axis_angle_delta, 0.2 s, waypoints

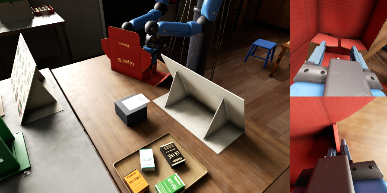R 546 -138 46, 53 13 -84, 35 -93 8, 14. L 434 90 84, 1 0 -100, -94 -34 -1, 69. Base. Camera 1074 910 676, -46 -63 -63, -81 59 0

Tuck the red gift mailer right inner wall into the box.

right position: 0.0 0.2 -1.3; rotation: -0.83 0.53 -0.16 0.7; gripper: 0.9
left position: -0.2 0.1 -0.9; rotation: 0.19 0.98 0.12 0.6; gripper: 7.0
base: 0.0 0.0 0.0
